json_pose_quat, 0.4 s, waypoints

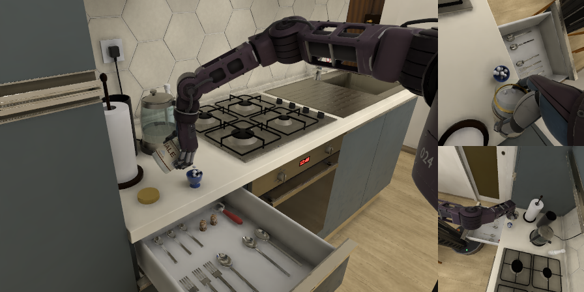R 566 -378 1007, 68 -17 -71, -63 36 -69, 63, tips 14 3 104, 17 77 105, 3 79 105, -11 77 102, -23 70 91. Camera 380 349 1422, 7 -88 -47, -100 -8 0
{"arm": {"position": [0.566, -0.378, 1.007], "rotation": [0.260, -0.495, 0.781, -0.277], "gripper": 0.063, "thumb": [0.014, 0.003, 0.104], "index": [0.017, 0.077, 0.105], "middle": [0.003, 0.079, 0.105], "ring": [-0.011, 0.077, 0.102], "little": [-0.023, 0.070, 0.091]}}

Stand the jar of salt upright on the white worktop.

{"arm": {"position": [0.573, -0.386, 1.012], "rotation": [0.193, -0.619, 0.700, -0.299], "gripper": 0.048, "thumb": [0.014, 0.027, 0.102], "index": [0.017, 0.063, 0.105], "middle": [0.003, 0.069, 0.104], "ring": [-0.010, 0.073, 0.102]}}
